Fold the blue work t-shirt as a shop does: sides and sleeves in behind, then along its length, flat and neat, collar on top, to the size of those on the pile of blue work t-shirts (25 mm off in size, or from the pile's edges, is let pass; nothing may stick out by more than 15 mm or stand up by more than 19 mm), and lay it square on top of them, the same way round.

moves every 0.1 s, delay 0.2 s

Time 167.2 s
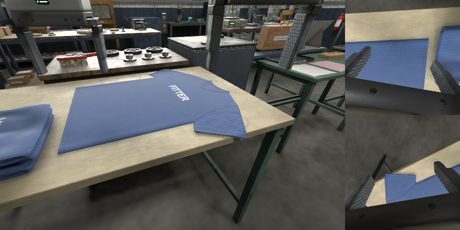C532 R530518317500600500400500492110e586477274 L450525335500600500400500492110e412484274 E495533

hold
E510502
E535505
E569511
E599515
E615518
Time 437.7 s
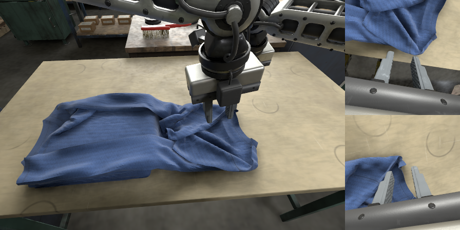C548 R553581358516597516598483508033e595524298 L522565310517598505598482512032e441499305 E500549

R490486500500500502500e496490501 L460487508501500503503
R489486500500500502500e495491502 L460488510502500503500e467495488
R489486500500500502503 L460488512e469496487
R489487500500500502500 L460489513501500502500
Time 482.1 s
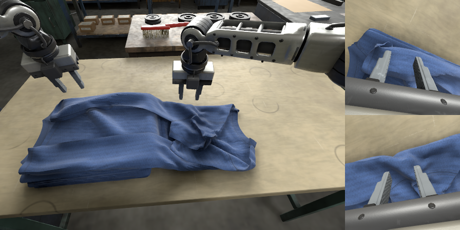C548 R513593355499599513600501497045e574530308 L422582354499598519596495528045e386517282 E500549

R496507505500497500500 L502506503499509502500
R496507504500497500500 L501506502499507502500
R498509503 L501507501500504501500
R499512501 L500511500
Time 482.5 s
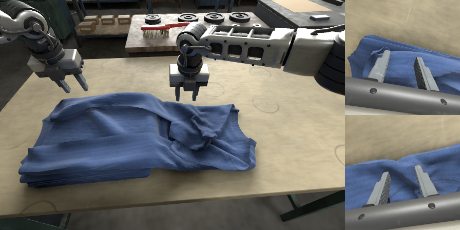C548 R511597357500599513600500503045e570532309 L423585356499598517599498513045e387518284 E500549

R500516500 L500515498
R500518500 L500517498e501503502
R500519500 L500518498
R500519499 L500518498
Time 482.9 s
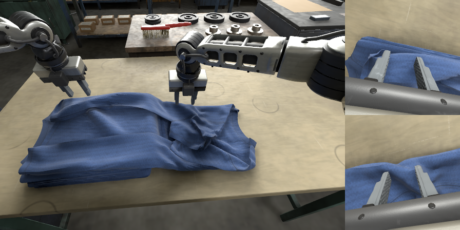C548 R511603358500599513600500504045e568535309 L423590355499598517599499511045e388520285 E500549

R500517500 L500516498
R500513500 L500512499
R500507500 L500509498
L500509499
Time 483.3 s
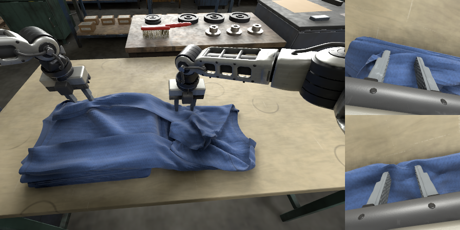C548 R510611358499599513600500504045e567539309 L423597355499598518599499511045e388522286 E500549

hold
R500504500500500500500
hold
hold
hold
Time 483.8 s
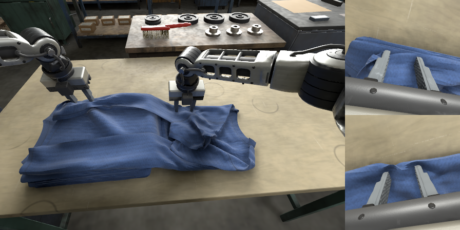C548 R510611358499599514600500504045e567540309 L423597355498598518599500511045e388522286 E500549

hold
R500503500 L500508499
R500499501 L500504499
R501494501 L500498499
R501489501 L502492500
R501484501 L503485500
R502482501 L505481501
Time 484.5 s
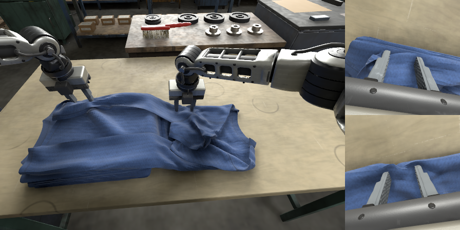C548 R510610358500599514600500504045e567539308 L423596355499598518599499511045e388522286 E500549

R503481501 L507481502
R507480503 L514482504
R511481504 L521483505
R515482505 L528486506
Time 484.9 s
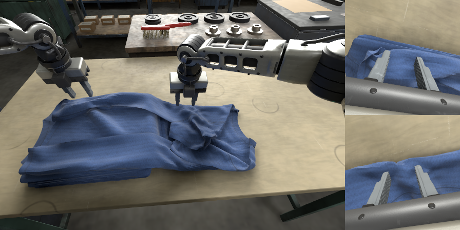C548 R511602358499599514600500504045e569535308 L425589355499598517599499511045e388519286 E500549

R517483505 L531488507e518490515
R516486505 L529490506
R513490504 L525492505
R507495502 L514497503
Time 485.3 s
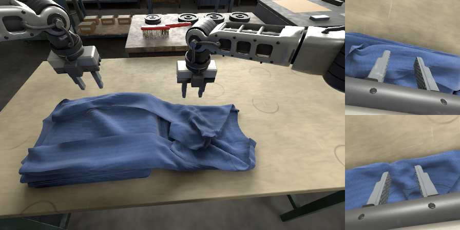C548 R518594360499599514600500504045e574531308 L437582358499598518599499511045e395516291 E500549

R502498501 L505499501
hold
hold
R497501490500500500497 L489501494
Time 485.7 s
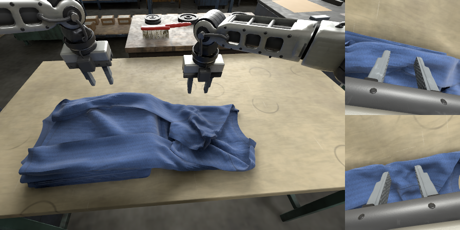C548 R521592361499599514600500504045e576530307 L444580359499598517599499511045e399515294 E500549

R494502480 L478502488
R493502474 L470503484
R492504471500500500487 L468504482
R492506470 L468506481
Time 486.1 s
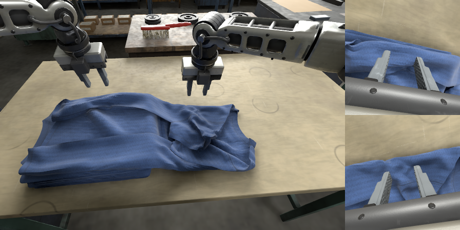C548 R520592357499599514600500504042e578530306 L439581356499598518599499511045e395515291 E500549

R492508472499500500493 L471509482
R495510480e503500499 L478511485
R497513488 L486513488e491503488
R499516494 L494514492
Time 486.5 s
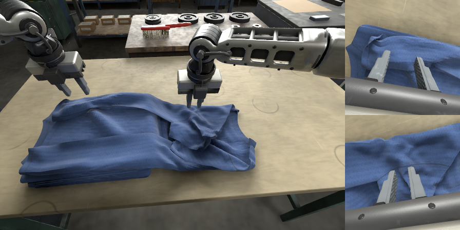C548 R516594345499599514600500504022e581531305 L425583348499598518599499511045e385517281 E500549

R499520498 L499516494
R500524500 L500519496
R500523501 L500519498
R500521500 L500517498
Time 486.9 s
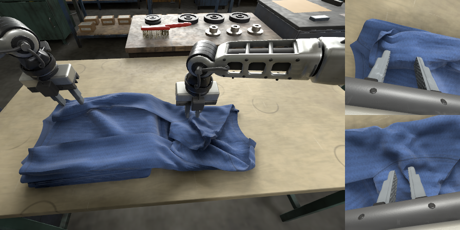C548 R515601341499599513600500504022e581533305 L422590344499598518599499511045e382519277 E500549

R500518500 L501513499
R500511500 L500508499
R500501500 L500502500
R500486500 L500492500
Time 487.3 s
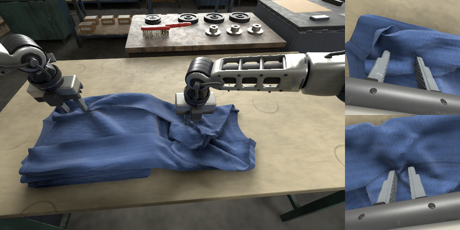C548 R515611341499599513600500504022e579538305 L422597344499598518599499511045e382522278 E500549

R500473501 L500481500
R500467500 L500474500
R500469498 L502475500
R504481490 L512485504
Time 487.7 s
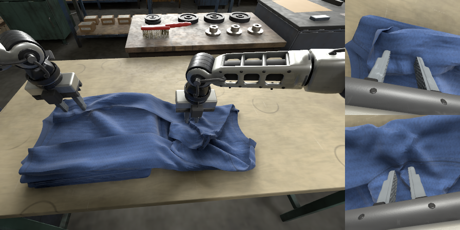C548 R515605341499599514600500504022e580535305 L422593344499598518599499511045e381521277 E500549

R508494481500500500497 L524495508
R511499474 L534500511e519493524
R513499470 L538500512e523492526
R513500469 L538500511
